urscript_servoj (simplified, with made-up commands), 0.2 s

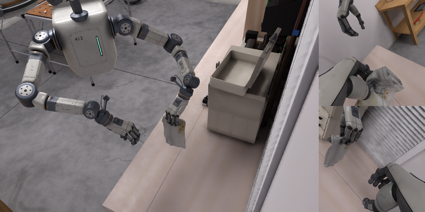R joints 70 25 -97 90 59 -31 15, 452 69 298, 8 12 -99, 47 87 14, 36, tips 15 21 125, 21 72 125, 4 72 125, -13 73 122, -28 75 109. L joints 4 58 -15 85 99 -62 -75, 380 296 246, 3 -7 -100, -44 90 -8, 0, tips 18 -48 121, 22 -62 126, 4 -57 124, -13 -54 122, -27 -56 109. Torso joints 940. Camera 1235 44 1207, -71 16 -69, 30 95 -9
right: servoj([1.2138, 0.4277, -1.6920, 1.5766, 1.0329, -0.5419, 0.2594])
right: rq_move(161)
right: set_thumb([0.015, 0.021, 0.125])
right: set_index([0.021, 0.072, 0.125])
right: set_middle([0.004, 0.072, 0.125])
right: set_ring([-0.013, 0.073, 0.122])
right: set_little([-0.028, 0.075, 0.109])
left: servoj([0.0657, 1.0179, -0.2700, 1.4903, 1.7359, -1.0736, -1.3017])
left: rq_move(255)
left: set_thumb([0.018, -0.048, 0.121])
left: set_index([0.022, -0.062, 0.126])
left: set_middle([0.004, -0.057, 0.124])
left: set_ring([-0.013, -0.054, 0.122])
left: set_little([-0.027, -0.056, 0.109])
set_torso([0.940])

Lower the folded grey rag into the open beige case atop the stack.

right: set_thumb([0.014, 0.021, 0.125])
right: set_middle([0.004, 0.073, 0.125])
right: set_little([-0.027, 0.075, 0.109])
left: set_thumb([0.019, -0.070, 0.108])
left: set_index([0.020, -0.041, 0.118])
left: set_middle([0.004, -0.051, 0.121])
left: set_little([-0.028, -0.056, 0.109])
